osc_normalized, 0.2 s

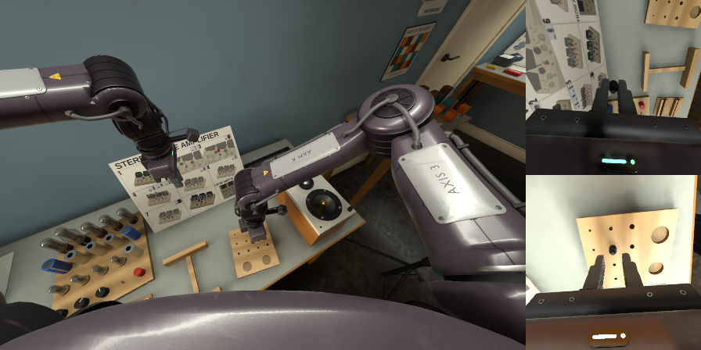R 348 29 895, 0 0 -100, -96 -29 0, 26. L 432 249 1092, 0 0 -100, -96 -30 0, 13. Base. Head 0 52. Camera 131 2 1508, 61 0 -79, 0 -100 0

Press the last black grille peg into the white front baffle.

[0.000, 0.000, 0.000, 0.000, 0.000, 0.000, 0.54, 0.000, 0.000, 0.000, 0.000, 0.000, 0.000, 1.00, 0.000, 0.000, 0.000, 0.000, 0.000]
